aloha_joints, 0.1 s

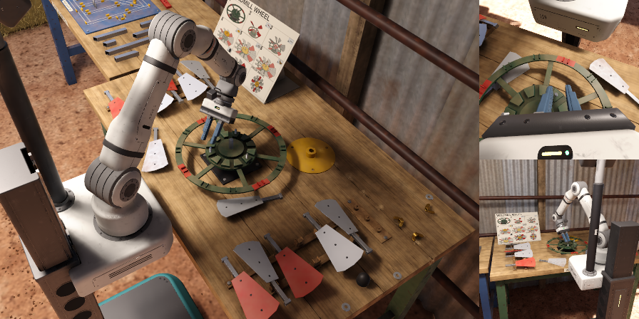R joints -22 37 105 -2 77 -6, 420 139 127, -58 -28 -77, -48 88 4, 24. Torso joints 564. Base. Camera -102 -830 1202, 38 57 -73, 84 -53 2
[-0.390, 0.652, 1.836, -0.038, 1.349, -0.100, 0.22, 0.564, 0.000, 0.000, 0.000]

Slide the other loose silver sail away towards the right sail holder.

[-0.222, 0.653, 1.798, -0.036, 1.362, -0.094, 0.22, 0.564, 0.000, 0.000, -0.001]
